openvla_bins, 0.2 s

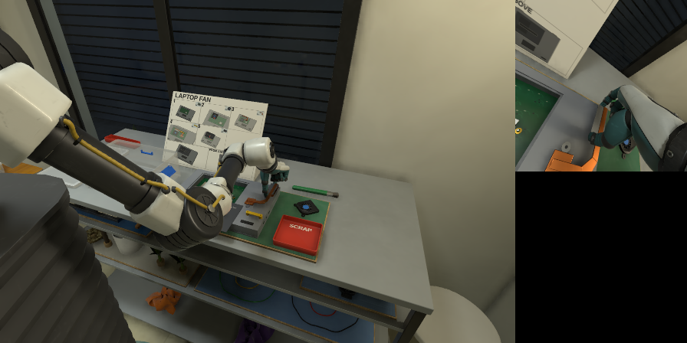R 45 55 925, 2 84 55, 46 -50 74, 37, tips 15 11 124, 15 81 125, 6 45 64, -10 43 56, -22 42 52. Base. Camera 1406, 1 -84 -54

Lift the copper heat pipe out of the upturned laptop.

128 128 128 128 128 128 58 128 125 128 127 131 128 128 128 128 128 128 128 128 128 128 128 128 128
